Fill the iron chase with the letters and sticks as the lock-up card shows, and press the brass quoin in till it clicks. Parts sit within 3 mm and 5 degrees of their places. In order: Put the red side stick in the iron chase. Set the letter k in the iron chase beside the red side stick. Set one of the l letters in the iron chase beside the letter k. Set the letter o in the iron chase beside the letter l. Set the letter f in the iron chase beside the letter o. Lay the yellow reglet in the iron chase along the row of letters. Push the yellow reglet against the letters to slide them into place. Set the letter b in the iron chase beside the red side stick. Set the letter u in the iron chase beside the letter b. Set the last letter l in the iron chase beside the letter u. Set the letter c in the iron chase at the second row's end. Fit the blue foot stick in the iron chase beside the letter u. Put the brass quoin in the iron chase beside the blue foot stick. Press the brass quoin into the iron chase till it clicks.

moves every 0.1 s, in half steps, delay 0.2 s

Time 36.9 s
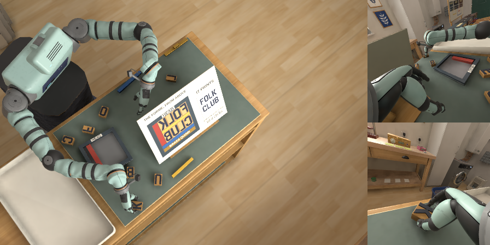C571 R470946307545589495487501401022t513516605i513563606m505537563e380920352 L469916412459591491480500598042t513498604i513424605m505464562e473908505

R495452502500498500500t505540481i505462480m500500497
R489446506500488500500t505536484i502465483m500500497
R485454511500476500500t505529489i503470488
R478470513500462500500t504522494i502477493m500500497
R473486515500448500500t504516496i501484496
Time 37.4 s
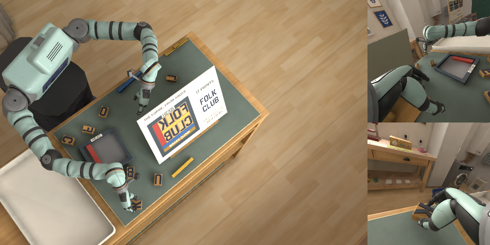C571 R469939307545589496491500400017t512519604i514560605m505537559e379916351 L469916412459591491480500598042t513498604i513424605m505464562e473908505

R470494516500444500500t502512498i500488498m500500497
R471496519503442499500t501509498i501491498
R473498520503442499500t500507499i501493499m500500498
R473502520500442500500t500505499i501495499m500501499
R473504520500442500500t500504499i501496499m500500501
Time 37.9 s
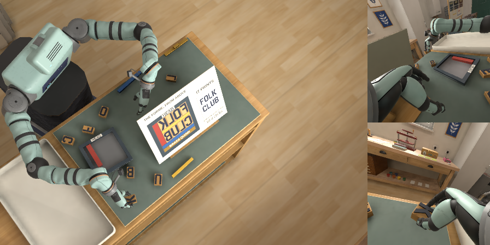C571 R463935312542589517537500407019t514517605i512561605m505537555e365918343 L469916412459591491480500598042t513498604i513424605m505464562e473908505

R473506520503442499500t500506499i501494499
R473510520503442499500t500510498i501490498
R476510519500444500500t501517496i502484496
R478510517500452500500t502525493i503476493m500500499
R484510515502462501500m500501498
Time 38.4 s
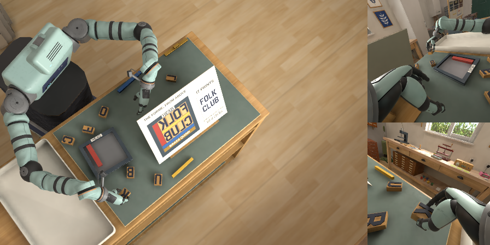C571 R455937318527589536580500440020t513517604i513561605m505537555e358922340 L469916412459591491480500598042t513498604i513424605m505464562e473908505

R489518511502480501500i503477493
R496526505500494500500t501521494i502479494
R499526504t501517496i502484496m500500499
R499518504t500513497i501488497
R499512504t500509498i502491498
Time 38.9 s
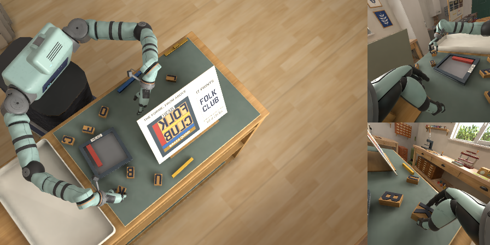C571 R452943320516589543593500464019t513518604i513560605m505538553e360926341 L469916412459591491480500598042t513498604i513424605m505464562e473908505

R497506501t500506499i501494499
R497500501t500502500i500497500
Rt501500500i499500500
Rt501499500i500501500
Rt500499500i500501500
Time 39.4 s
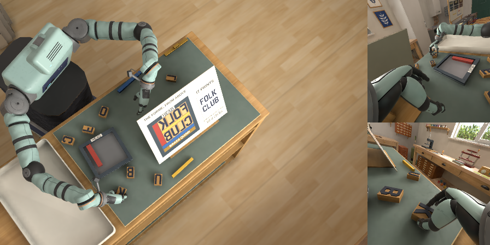C571 R452946320516589543593500464020t513517604i513561605m505538553e359928341 L469916412459591492480500598042t513498604i513424605m505464562e473908505

Rt500498500i500502500
Rt500495500i500505500m500500502
Rm500499505
Rt500497500m500498506
Ri500501500m500499506
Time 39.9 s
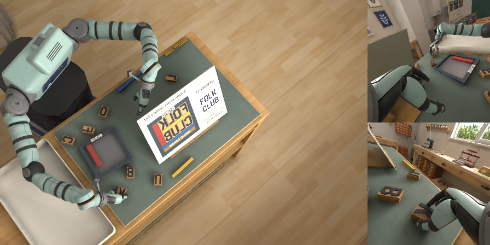C571 R452946320516589543593500464024t513514605i512564606m505538553e359928341 L469916412459591492480500598042t513498604i513424605m505464562e473908505

Rm500500505
hold
hold
Rm500500501
hold
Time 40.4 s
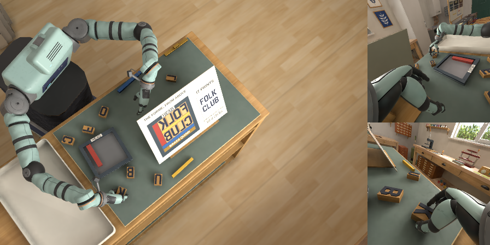C571 R452946320516589543593500464029t513511605i512567606m505536562e359928341 L469916412459591492480500598042t513498604i513424605m505464562e473908505

R499496502
hold
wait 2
R499472504
R498448506
R493436512500504500500
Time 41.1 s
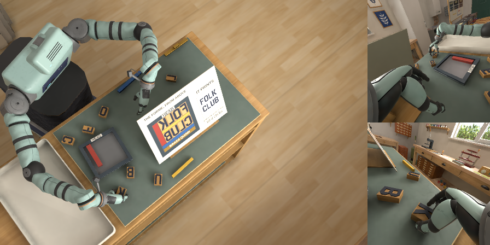C571 R452946320516589543593500464029t513511605i512567606m505536562e360928341 L469916412459591492480500598042t513498604i513424605m505464562e473908505

R489434524500508500500
R480434546500518500500
R474440569500526500500
R469444580500528500500
R467448586503530499500
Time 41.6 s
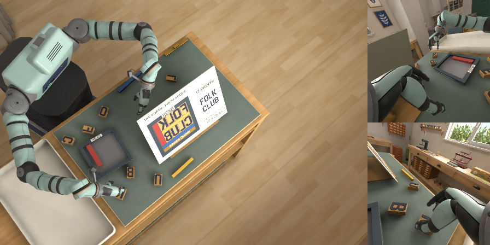C571 R449929328520589540589500455028t513511605i512567606m505536562e356921339 L469916412459591492480500598042t513498604i513424605m505464562e473908505

R467456588503530499500
R467464588502530501500
R467474586502530501500
R469480582502528501500
R475486565501524503500
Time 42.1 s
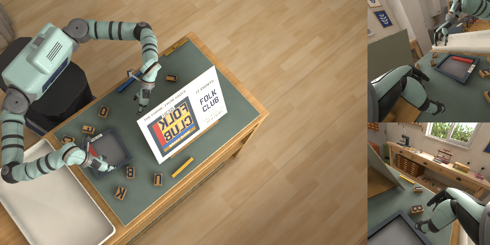C571 R441918351532589533572500431028t513511605i512567606m505536562e344911337 L469916412459591492480500598042t513498604i513424605m505464562e473908505

R482490547499518502500
R490494526500508500500
hold
hold
hold
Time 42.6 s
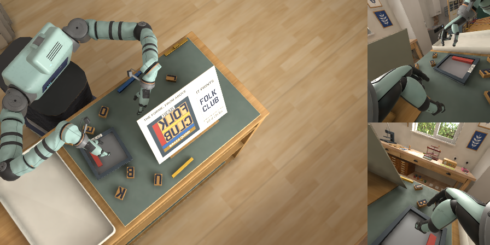C571 R436916363537589527560500420028t513511605i512567606m505536562e344904338 L469916412459591491480500598042t513498604i513424605m505464562e473908505

R499494504 L497494501
R496484505e499484504 L497484503e496496494
R496470505e493466508 L496470505498500499500e491480496
R494454504e491452512 L493456506e484462498
R494446504498500499500e492446514 L494448504e481450495
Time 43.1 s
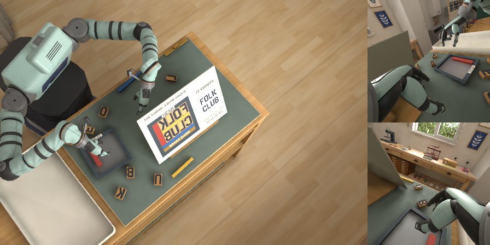C571 R436914363537589527560500420028t513511605i512567606m505536562e343902338 L469914412459591491480500598042t513498604i513424605m505464562e473908505

R496440505e495444513 L495442502501500498500e479446492
R499448502e498450512 L499448502e482452491
R500458500e498458512 L502458501e484460492
R500460500e496462509 L500462500e483462494
R499460502e496460511 L497460501e483460494
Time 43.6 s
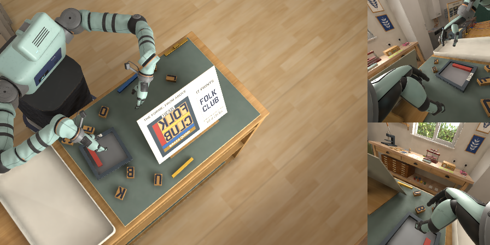C571 R435899364537589527560499420028t513511605i512567606m505536562e340887342 L468900413460591491480501598042t513498604i513424605m505464562e468894504

R499460502e498458510 L499458502e483460494
R499464502e498464510 L499464502e486464492
R500468500e499470508 L499470502e486470492
R500466500e499466508 L500466500e484468492
R500466500502500501500e500464511 L500466500e485464490
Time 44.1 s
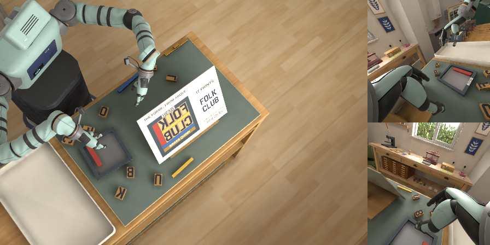C571 R436889364537589527560499420028t513511605i512567606m505536562e339875344 L468890413459591491480501598042t513498604i513424605m505464562e464882503

R500474500e501468509 L500474500e485470490
R501486503e502480507 L500488500499500502500e489484489
Le496498494
R500500500 L502500501
hold
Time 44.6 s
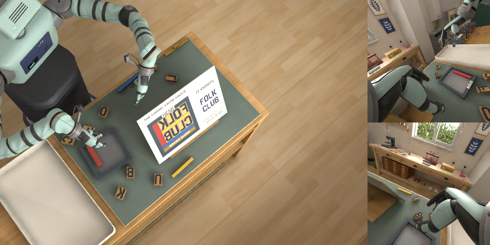C571 R436884364537589528560500420028t513511605i512567606m505536562e338866347 L468884412458591491480500598042t513498604i513424605m505464562e460874502

hold
R497492503
R498502495500506500500t499495500i500505500
R504520478500518500500t499491500i500510500
R509540459500532500500t500491500
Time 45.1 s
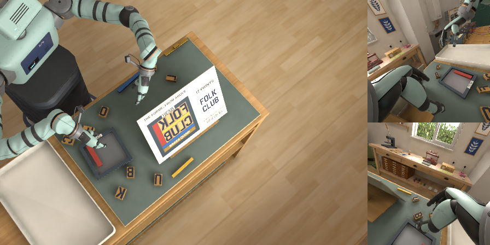C571 R436884363537589528559500420029t513511605i512567606m505536562e338866346 L469884412459591491480501598042t513498604i513424605m505464562e460874502

R512558445498544499500
R515570439498548499500
R515572437498548499500t500499500
R514576441498548499500
R513578443498546499500
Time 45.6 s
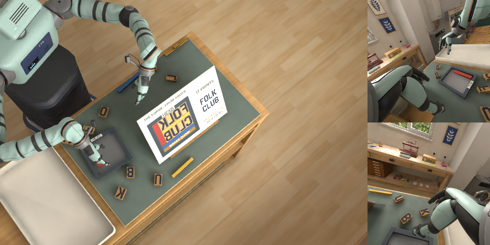C571 R440900349544589513528501404043t513502605i512577606m505536562e341871347 L469884412459591491480501598042t513498604i513424605m505464562e460874502

R512580445497544501500
R512582447497542501500
R512580451498540499500
R511576455498536499500
R508562462498530499500
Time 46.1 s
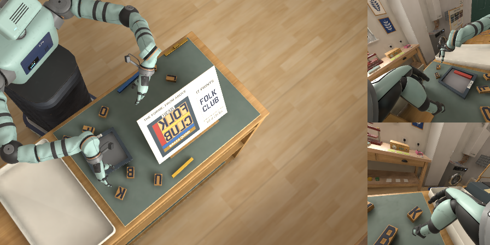C571 R444923332544589494486500401043t513501605i512577606m505536562e352881350 L469884412459591491480501598042t513498604i513424605m505464562e460874502

R504548472498524499500
R502528484498516499500
R500510496
hold
hold
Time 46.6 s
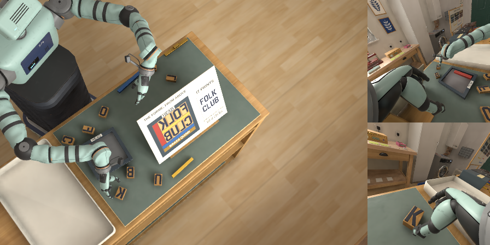C571 R446937323542589484465500407043t513501605i512577606m505536562e361889356 L469884412459591491480501598042t513498604i513424605m505464562e460874502

hold
R499496502
hold
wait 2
R510508497
R523522491
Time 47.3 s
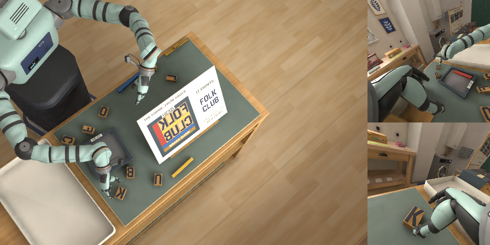C571 R447937323542589484465500407043t513501605i512577606m505536562e362890356 L469884412459591491480501598042t513498604i513424605m505464562e460874502

R522528493501500498500
R517526496
R507522498
R499516502t500502500i500498500
R496508500t500508500i500493500
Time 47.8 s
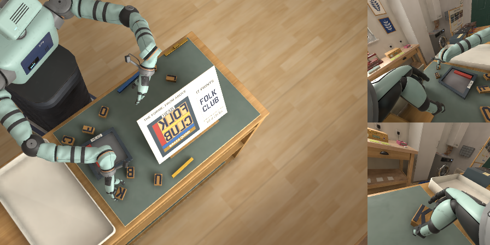C571 R452943321543589484465500406043t513501605i512577606m505536562e367893361 L469884412459591491480501598042t513498604i513424605m505464562e460874502

R497504501t500504500i500497500
Rt501521499i502480499m500500498
Rt500501500i500498500m500500501
Rt500498500i500501500m500500501
Rt501517497i501481497m500500499
